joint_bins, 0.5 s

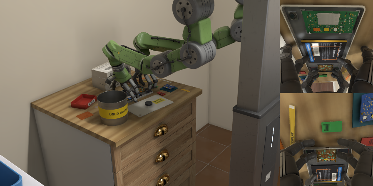R joints -28 3 49 45 41 -121 -104, 497 20 900, 0 0 -100, -99 13 0, 50, tips 18 -33 132, 18 33 132, -18 33 132, -18 -33 132. L joints 1 -7 60 46 58 -122 -144, 514 134 909, -2 -27 -96, 99 -14 2, 126, tips 19 90 138, 18 -90 139, -18 -56 145, -18 37 143. Torso joints 801. Base. Camera -632 1231 1628, 63 -65 -41, -74 -67 -6

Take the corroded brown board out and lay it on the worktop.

128 130 123 127 125 134 125 101 128 128 128 128 128 128 128 127 129 128 128 128 128 129 128 128 128 128 128 255 128 128 128 128 128 128 128 128 128 128 128 128 128 128 128 128
